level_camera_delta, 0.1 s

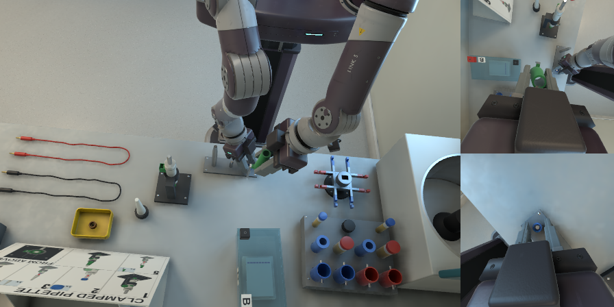R 138 1002 509, 39 88 -27, -56 -1 -83, 31. L 127 702 362, -43 90 3, 8 0 100, 29. Base. Camera 1809, 7 88 48, 100 -8 0

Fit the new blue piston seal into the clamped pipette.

R500500500499500500486 L500500500500500500471 B500500500
